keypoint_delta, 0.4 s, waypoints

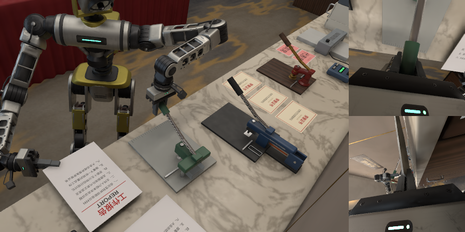R -322 854 579, 100 0 1, 0 100 0, 2. L 31 718 775, -3 100 3, -73 0 -68, 28. Camera 1742, 9 69 72, 99 -13 0

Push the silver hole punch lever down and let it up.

R499499501499504499499495499 L479498498520501517479501482
